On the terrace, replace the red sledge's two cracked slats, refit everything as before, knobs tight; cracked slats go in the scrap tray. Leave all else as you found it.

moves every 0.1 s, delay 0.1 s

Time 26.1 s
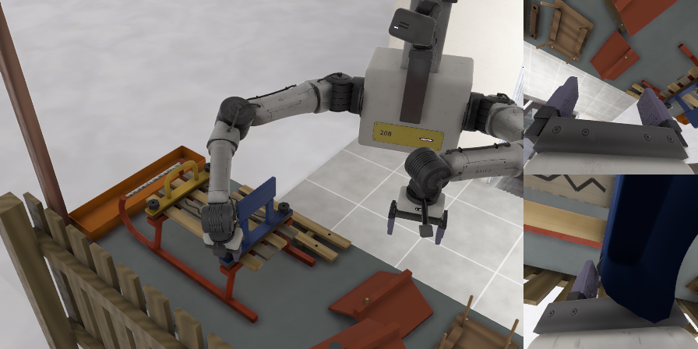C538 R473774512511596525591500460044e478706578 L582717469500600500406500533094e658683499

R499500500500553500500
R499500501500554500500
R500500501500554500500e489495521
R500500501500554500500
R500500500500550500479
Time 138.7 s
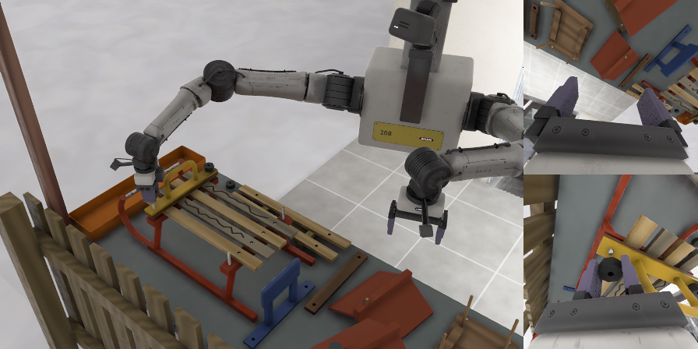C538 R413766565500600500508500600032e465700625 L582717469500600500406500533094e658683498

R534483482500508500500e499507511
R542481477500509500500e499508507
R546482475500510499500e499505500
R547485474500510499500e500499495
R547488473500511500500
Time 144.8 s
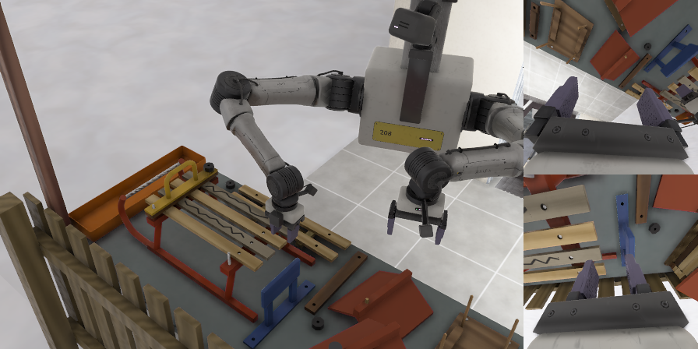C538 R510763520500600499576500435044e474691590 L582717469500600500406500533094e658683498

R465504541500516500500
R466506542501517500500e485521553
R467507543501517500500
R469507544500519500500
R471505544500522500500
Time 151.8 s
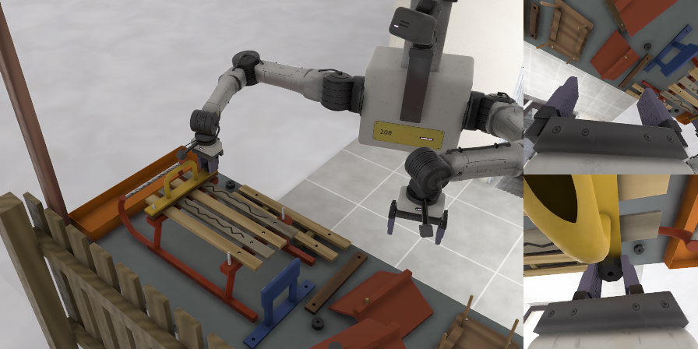C538 R452775611500600500420500560032e486721685 L583717469500600500406500533094e658682498

hold
R499500500500501500512
hold
hold
hold
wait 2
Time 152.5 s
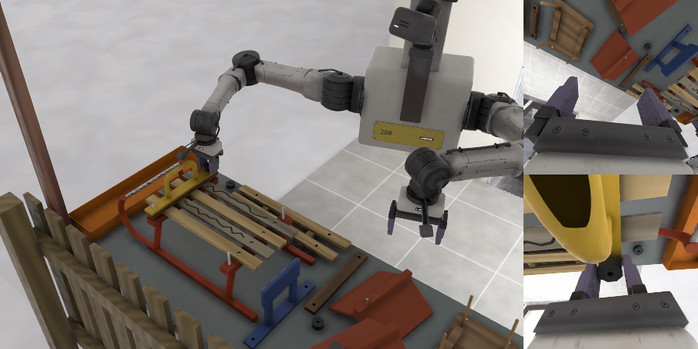C538 R452775611500600500420500560042e486721685 L583717469500600500406500533094e658682498

R501500500500504500500
R500500500500524500500
R500500500500546500500e500502500
R500500500500557500500
R500500500500558500500e501505501
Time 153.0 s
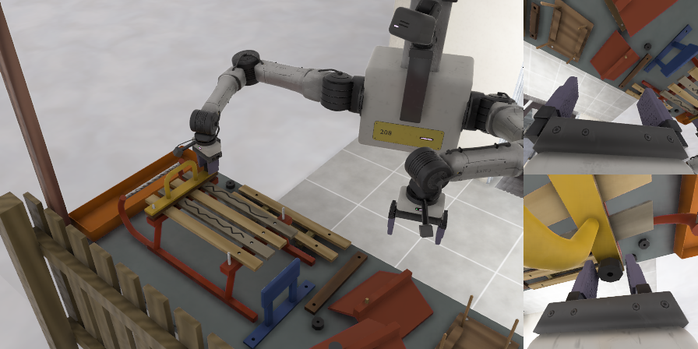C538 R452775611500600500444500583044e486721685 L582717469500600500406500533094e658683498

R500500500500559500500
R500500500499559500500e501505500
R500500500500559500500
R500500500500559500500e501504501
R500500500500559500500e501506500
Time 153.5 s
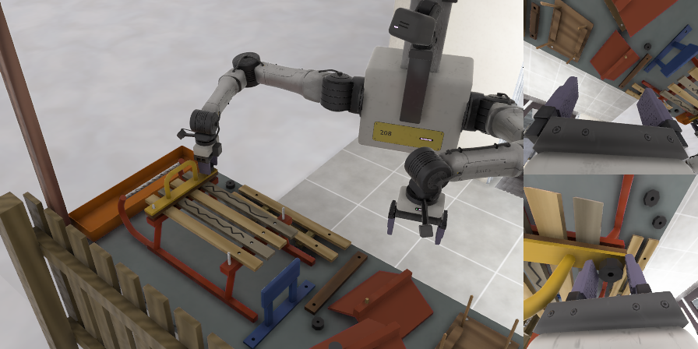C538 R452775611500600500545500589044e487722685 L582717469500600500406500533094e658683498

R500500500499559500500
R500500500500559500500e501504501
R500500500500559500500
R500500500500559500500e501505500
R500500500500559500500
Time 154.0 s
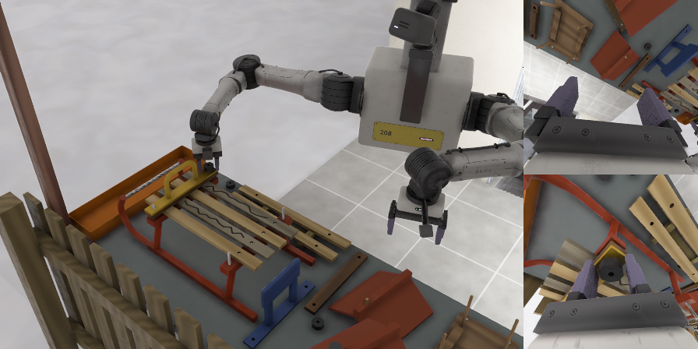C538 R452775611500600500600500503044e487724685 L582717469500600500406500533094e658683498

R500500500500559500500e501506500
R500500500500559500500
R500500500499558500500e501507499
R500500500500559500500
R500500500500559500500e501506500
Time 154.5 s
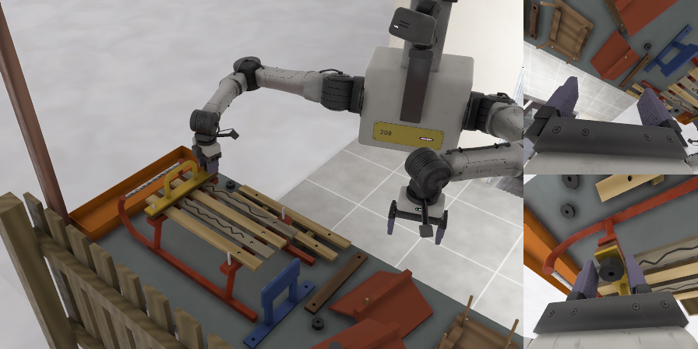C538 R452775611500600500551500414044e487727685 L582717469500600500406500533094e658683498

R500500500500559500500
R500500500500559500500e501506500
R500500500500555500479
R500500499500536500500
hold
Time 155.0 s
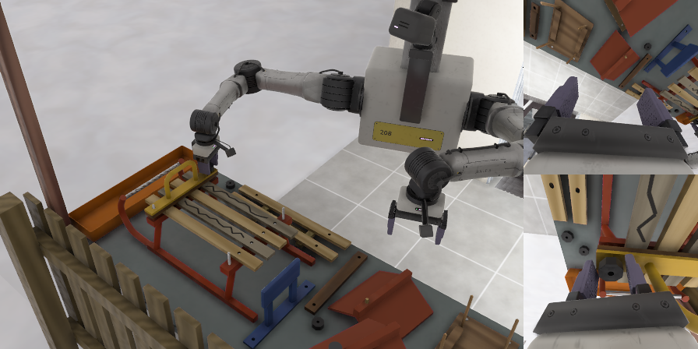C538 R452775611500600500450500413044e488729685 L583717469500600500406500533094e658683498

hold
hold
hold
R500500500499496500500
R500500500499476500500e501502500
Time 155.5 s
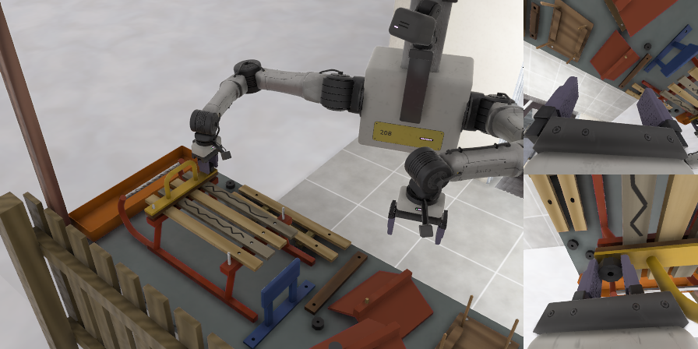C538 R452775611500600500440500420032e487729685 L582717469500600500406500533094e658683498

R500500500500455500500
R500500500500444500500e500497501
R500500500500441500500
R500500500500441500500e500497501
R500500500500441500500
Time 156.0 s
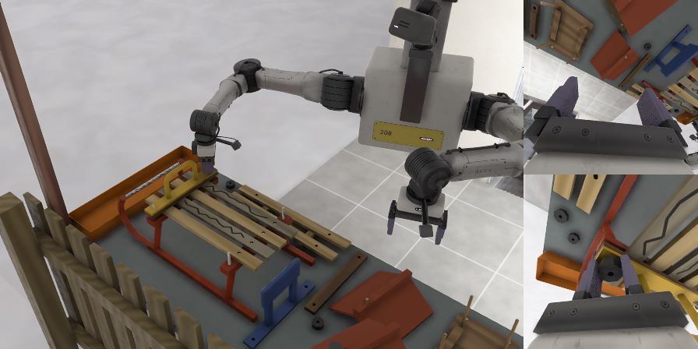C538 R452775611500600500511500401032e487727685 L583717469500600500406500533094e658683498

R500500500500441500500e500497501
R500500500500440500500
R500500500500441500500e500498501
R500500501500441500500
R499500501500441500500e500497501
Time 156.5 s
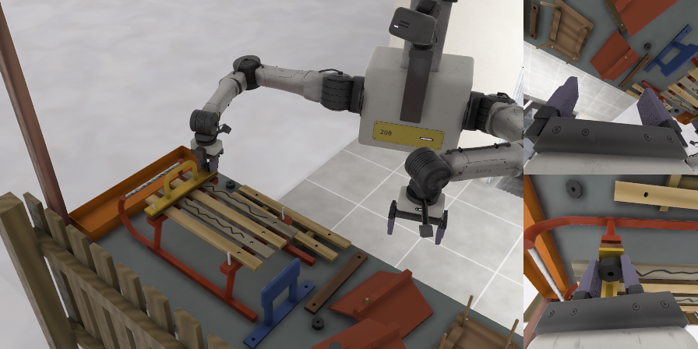C538 R452775611500600500593500463032e487725685 L583717469500600500406500533094e658683498

R499500501500441500500
R499500500500441500500e500498501
R499500500500441500500
R499500500500441500500e500497501
R499500501500441500500
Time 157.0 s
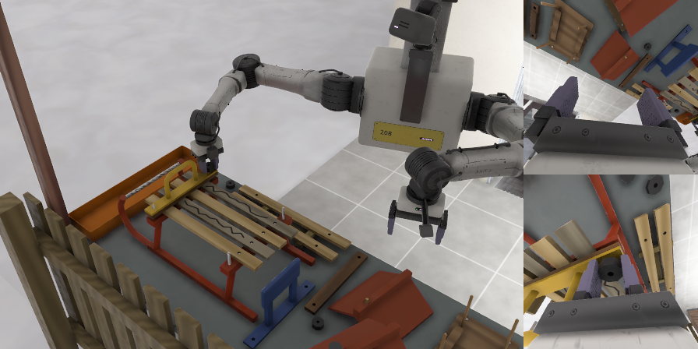C538 R452775611500600500578500563032e487723685 L583717469500600500406500533094e658683498

R499500501500441500500e500499500
R499500500500441500500
R499500500500441500500e500498501
R499500500500441500500
R499500500500441500500e500500500
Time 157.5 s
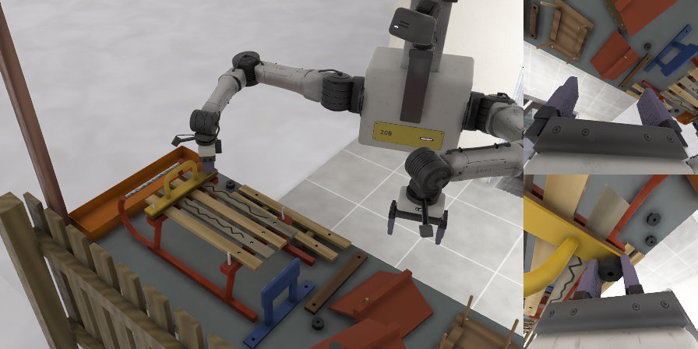C538 R452775611500600500482500598032e486721685 L583717469500600500406500533094e658683498

R499500500500444500500
R499500500500465500500
R499500500499486500500
hold
hold
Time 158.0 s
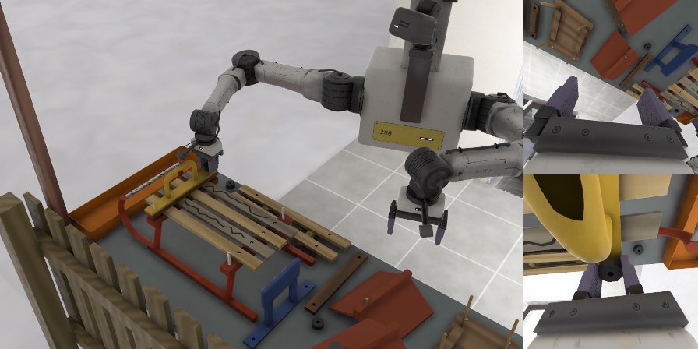C538 R452775611500600500420500560032e486720685 L583717469500600500406500533094e658683498

R499500500500501500512
hold
hold
hold
hold
hold
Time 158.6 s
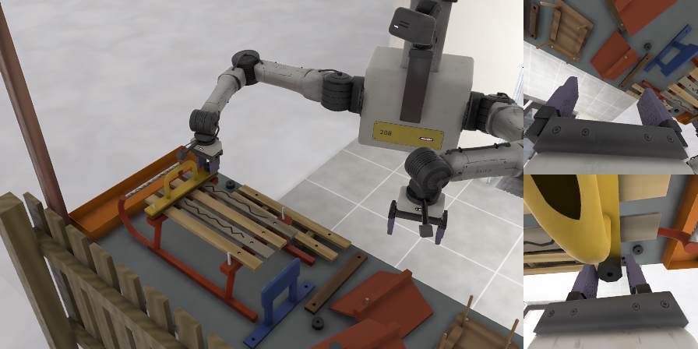C538 R452775611500600500420500560044e486720685 L582717469500600500406500533094e658683498

R501500500499504500500
R500500500500524500500e501504501
R500500500500545500500
R500500500500557500500e500504499
R500500500500558500500
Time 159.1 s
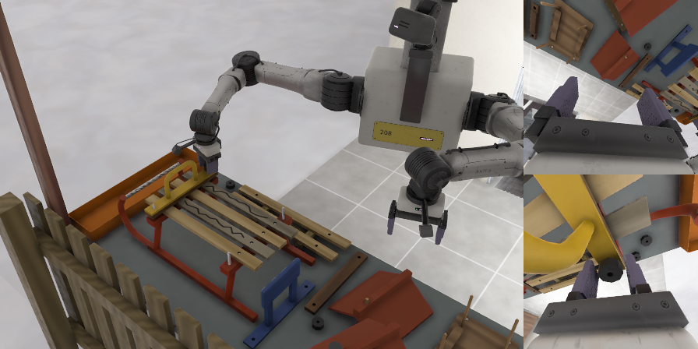C538 R452775611500600500452500588044e486721685 L582717469500600500406500533094e658683498

R500500500500559500500e501504501
R500500500500559500500
R500500500500559500500e501504501
R500500500500559500500
R500500500499559500500e501505500
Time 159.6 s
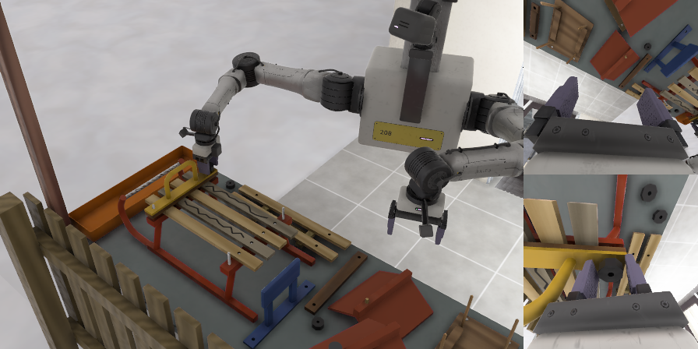C538 R452775611500600500554500584044e487722685 L582717469500600500406500533094e658683498

R500500500500559500500e501507500
R500500500500559500500
R500500500500559500500e501503501
R500500500500559500500
R500500500500559500500e501506500
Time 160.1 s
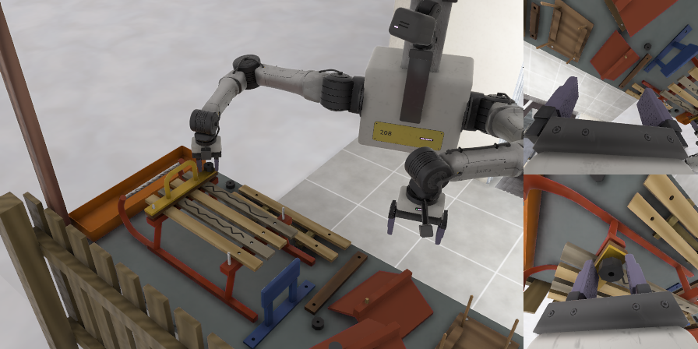C538 R452775611500600500600500492044e487724685 L582717469500600500406500533094e658683498

R500500500500559500500
R500500500499559500500e501507499
R500500500500559500500
R500500500500559500500e501505500
R500500500500559500500
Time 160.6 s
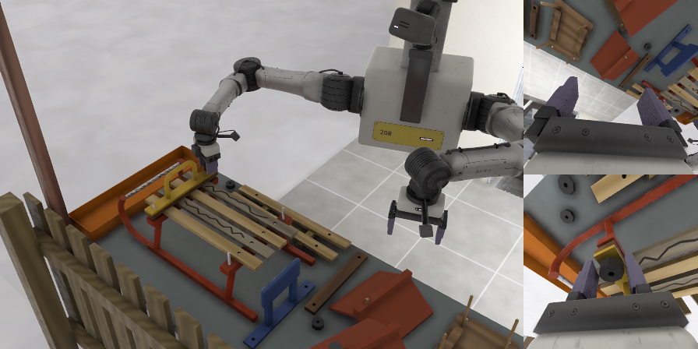C538 R452775611500600500541500409044e487727685 L583717469500600500406500533094e658683498

R500500500500559500500e501506500
R500500500500558500500
R500500500500554500479e501506500
R500500500500535500500
R500500500500514500500
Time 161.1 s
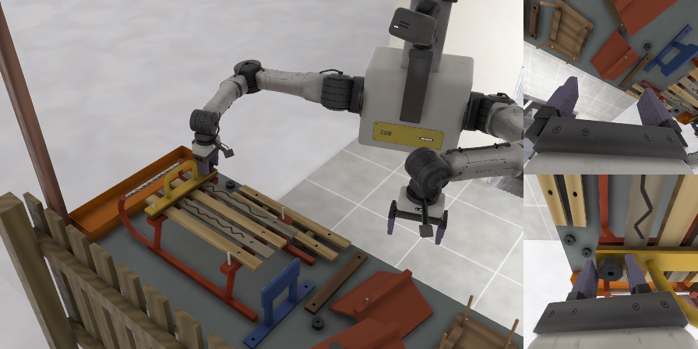C538 R452775611500600500444500417043e488729685 L582717469500600500406500533094e658683498

hold
hold
hold
R500500500500496500500
R500500500500476500500
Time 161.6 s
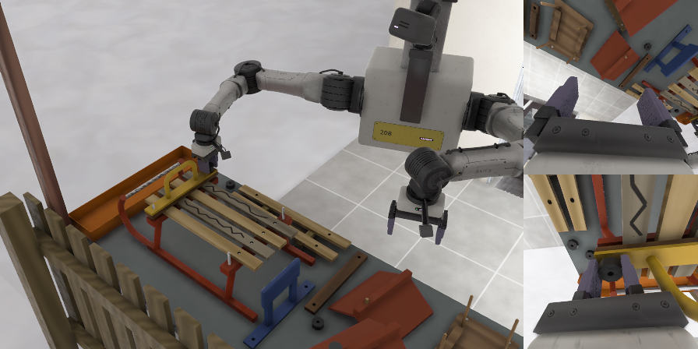C538 R452775611500600500440500420032e488730685 L583717469500600500406500533094e658683498

R500499500500454500500e500497501
R500499500500443500500
R500499500500442500500e500497501
R500499500500441500500
R500499500500441500500e500497501
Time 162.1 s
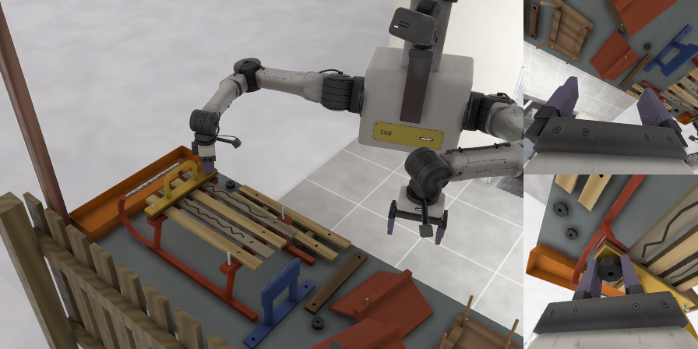C538 R452775611500600500522500402032e487727685 L582717469500600500406500533094e658683498

R500499501500441500500
R500499501500441500500e500497501
R500499501500441500500
R500499501500441500500e500497501
R500499501500441500500
